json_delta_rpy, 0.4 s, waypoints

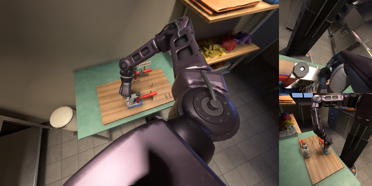R 350 -166 148, 0 -1 -100, -67 74 0, 12, tips 14 22 90, 15 55 91, 6 37 55, -8 34 50, -18 33 45. Base. Head -39 62. Camera 101 -45 702, 37 -30 -88, -64 -77 0

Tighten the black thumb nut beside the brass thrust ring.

{"arm": {"position": {"x": 0.4, "y": -0.4, "z": -0.4}, "rotation": {"roll": 0.1, "pitch": -0.3, "yaw": -35.2}, "grip": 0.00, "thumb": {"thumb_x": 1.9, "thumb_y": 8.9, "thumb_z": -3.2}, "index": {"index_x": 1.2, "index_y": -9.8, "index_z": -3.7}, "middle": {"middle_x": 0.0, "middle_y": 0.5, "middle_z": -2.1}, "ring": {"ring_x": -0.5, "ring_y": 0.5, "ring_z": -2.0}, "little": {"little_x": 0.0, "little_y": 0.0, "little_z": -1.7}}, "base": {"forward": 0.0, "left": 0.1, "turn_left": 0.0}}
